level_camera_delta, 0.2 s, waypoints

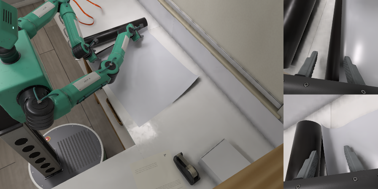R -28 1099 1300, 41 59 70, 54 47 -70, 55. L -302 1101 1088, 25 76 60, 56 39 -73, 55. Camera 1134, -1 82 58, 100 1 0

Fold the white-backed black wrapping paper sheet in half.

R500501499500501500460 L500500499500500500460
